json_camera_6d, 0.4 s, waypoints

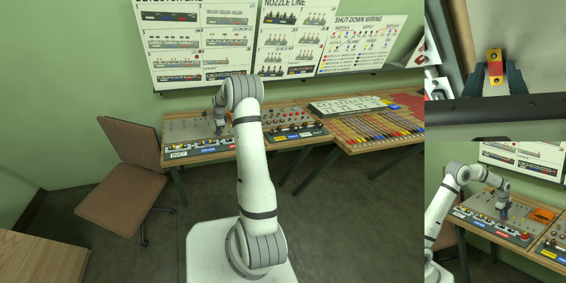R 39 -64 918, 0 69 72, -20 -71 68, 31. Camera 627, 0 -69 -72
{"arm": {"position": [0.039, -0.064, 0.918], "rotation": [-0.981, 0.142, -0.136, -0.196, -0.708, 0.678], "gripper": 0.031}}

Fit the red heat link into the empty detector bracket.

{"arm": {"position": [0.039, -0.064, 0.918], "rotation": [-0.981, 0.142, -0.135, -0.196, -0.708, 0.678], "gripper": 0.000}}
